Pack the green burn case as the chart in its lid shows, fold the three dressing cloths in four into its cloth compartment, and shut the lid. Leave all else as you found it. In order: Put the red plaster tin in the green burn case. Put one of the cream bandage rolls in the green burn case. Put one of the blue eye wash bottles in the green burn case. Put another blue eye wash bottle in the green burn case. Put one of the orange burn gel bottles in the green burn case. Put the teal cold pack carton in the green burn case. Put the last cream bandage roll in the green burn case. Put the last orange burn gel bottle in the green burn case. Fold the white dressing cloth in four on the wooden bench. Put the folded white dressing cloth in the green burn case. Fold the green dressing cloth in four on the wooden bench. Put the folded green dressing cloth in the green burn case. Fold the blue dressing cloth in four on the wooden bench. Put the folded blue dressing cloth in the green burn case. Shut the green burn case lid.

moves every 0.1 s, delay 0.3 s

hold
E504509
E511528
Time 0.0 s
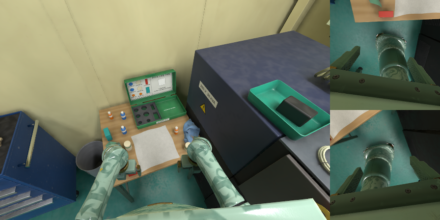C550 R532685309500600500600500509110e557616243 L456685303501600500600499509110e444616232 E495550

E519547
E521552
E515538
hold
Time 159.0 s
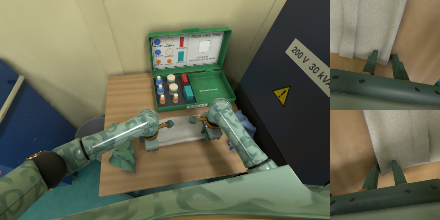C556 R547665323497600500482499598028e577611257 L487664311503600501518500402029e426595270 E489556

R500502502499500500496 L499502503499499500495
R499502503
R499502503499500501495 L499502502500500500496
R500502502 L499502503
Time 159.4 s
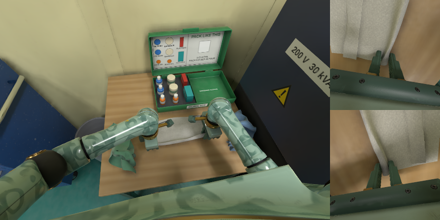C556 R546665323497600500483499598018e576611257 L486664312503600501518500402019e427595270 E489556

R500502502500500500495 L499502503500500500496
R500502503 L499502503
R499502503500500500495 L499502503500500500495
R499502503500500500495 L499502503500500500495
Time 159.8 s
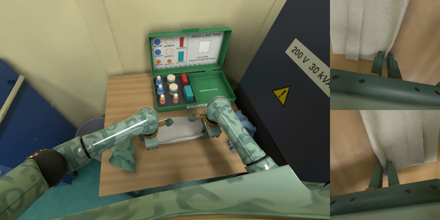C556 R546665324496600499483500598012e576611259 L486664313503600501518500402012e427595271 E489556

R500502503500500500495 L499502503500500500495
R500502502500500500495 L499502502500500500495
L499502501500500500495
hold
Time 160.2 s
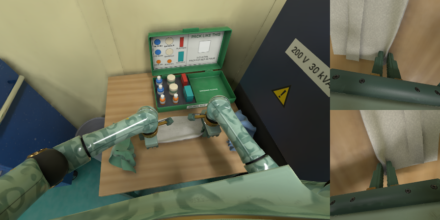C556 R546665325497600499483500598009e575611260 L486664314503600501518500402010e427595271 E489556

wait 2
R500501500 L499500501
R500499500 L499498501
R500496500 L499495502
R500493500 L498493502
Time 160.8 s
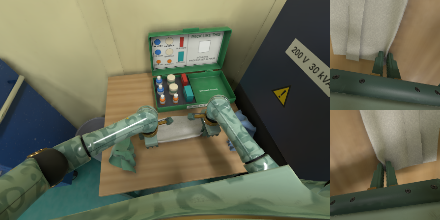C556 R546665326497600500483500598008e575611260 L486664314504600501518500402009e427594271 E489556

R500490501 L498487504502500501500
R500488501501500500500 L499484505504501500500
R500486501503500501500 L499481506507501500500
R500484502505501502500 L498479507509501500500
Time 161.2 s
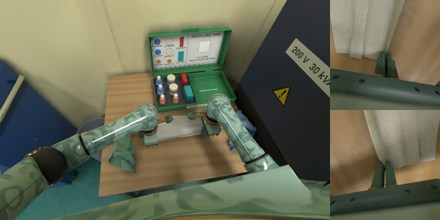C556 R546663326497600499483500598005e575611260 L486661315504600501518500402003e427594271 E489556

R500482503507501503500 L498478508510502500500
R500481504508501503500 L499477510511503500500
R500481504509501503500 L499477512511503500500
R500481505509502503490 L499478512511504500500
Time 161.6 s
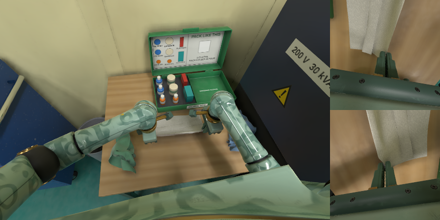C556 R545657327494600505483494598005e576611259 L485653318504599512516511402003e423592272 E489556

R500481504509502503500 L499479513510505500500
R500480504509503502500e502501490 L500480515509506500500
R500480503509504502500e499502490 L501481516508507500500
R500480502509506501500 L501481516507507500500
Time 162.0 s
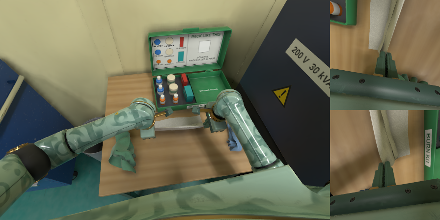C556 R545649329490598518486481597002e579611255 L485644322505596527511526404003e419590272 E489556

R501480502509507501500 L501481517508507500500
R502480501508508500500 L502481517508508500500
R502480501508508500500 L502481517508508500500
R501480501508508500500 L502481518507508500500
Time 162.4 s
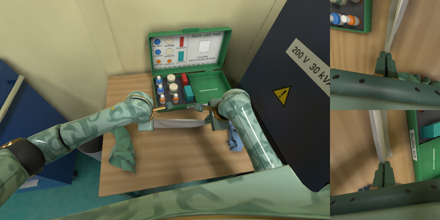C556 R545640330490595531493468595002e580611251 L485636329508593537502537407003e417587275 E489556

R501481501508509500500 L502484518506508500500
R502481500507509500500 L503487519505509500500
R502484501506510500500 L505491520503509499500
R502487501504511499500 L506493521501510499500
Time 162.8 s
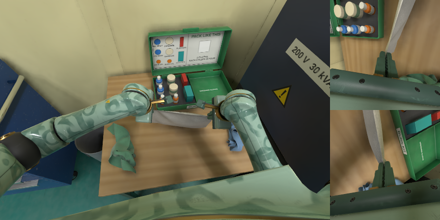C556 R546631330494590544505456590002e578612247 L486628338514588546490547412003e415583278 E489556

R501490501503512499500 L506495522500510500500
R501493501501513500500 L506496521501510500500
R501495501500512500500 L505497519500509500500
R501496501500511499500 L504497516500508500500
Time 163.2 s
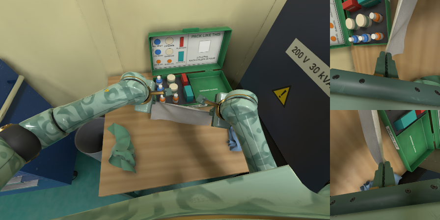C556 R547626331501587550517451585002e574612246 L488625345520587546480549415003e416580280 E489556

R501497500500508499500 L503497512500506500500
R501498500500505500500 L502498508500504500500
L501499503
R500500499500501500500
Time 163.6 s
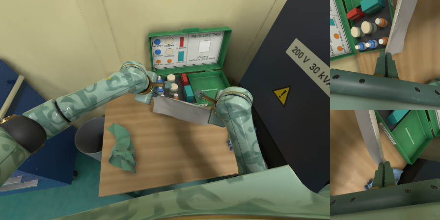C556 R547624331509586549530450581002e566614247 L490624353525587543469549419003e419577284 E489556

R500500499
hold
hold
hold
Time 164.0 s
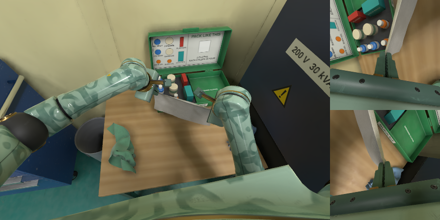C556 R547623331511586549533450580002e564614247 L491623354526587542467549419003e420576285 E489556

hold
hold
hold
hold
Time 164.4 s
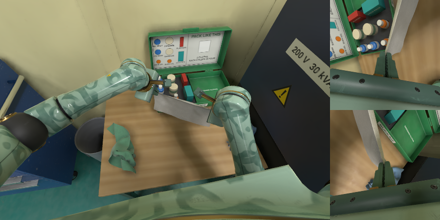C556 R547623331511586549533450580002e564614247 L491624354526587542467549419003e420576285 E489556

hold
hold
hold
hold
